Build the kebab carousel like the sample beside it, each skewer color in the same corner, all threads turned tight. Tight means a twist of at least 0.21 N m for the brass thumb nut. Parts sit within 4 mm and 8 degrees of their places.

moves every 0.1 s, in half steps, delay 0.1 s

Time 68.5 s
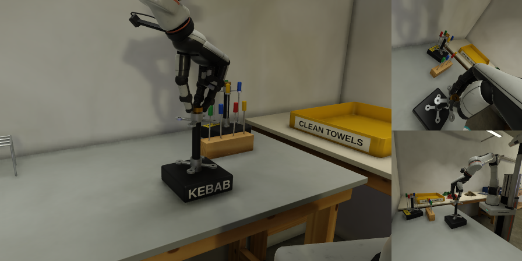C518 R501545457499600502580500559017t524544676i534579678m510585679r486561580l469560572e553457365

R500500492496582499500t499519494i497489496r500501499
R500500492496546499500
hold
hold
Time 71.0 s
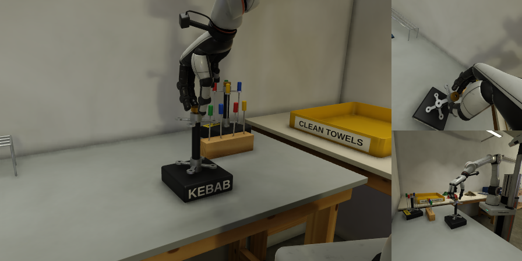C518 R501545455501600500445501584036t522538676i534595678m509595678r486558593l469556584e577448349

R504498501501460502500
R502498499501458502500
R502498499499458502500
R502498499499456502500
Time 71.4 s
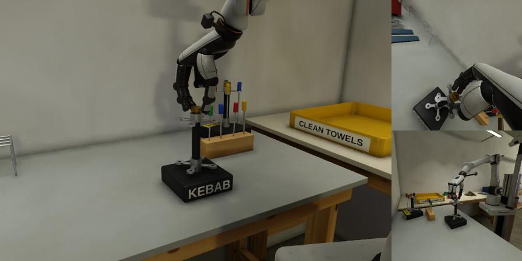C518 R501545455501600501422500563036t522538676i534595678m509595678r486557594l470555585e576449352

R502496501499448502500
R502498501499442502500
R504498501498436501500
R504500499500428500500
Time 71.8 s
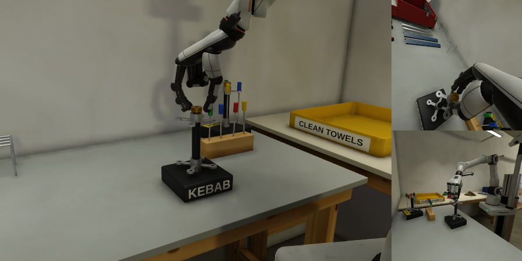C518 R501545456500600501404500527036t522538676i534595678m509595678r486557594l470555585e573451362

R502500499498420501500
R502500501498414501500
R502500501498408501500
R502500499496408499500
